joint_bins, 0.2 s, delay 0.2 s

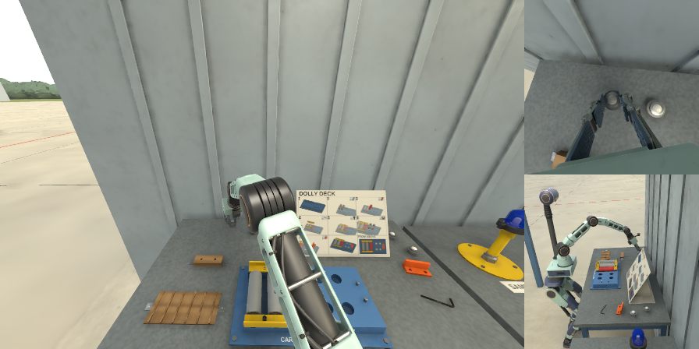R joints -26 50 -7 69 11 31 -7, 735 289 91, 46 20 -86, 38 -92 -1, 32. Torso joints 302. Base. Camera 13 135 664, 91 0 -41, 0 -100 0

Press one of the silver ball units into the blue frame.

127 106 120 158 126 123 135 0 128 128 128 128
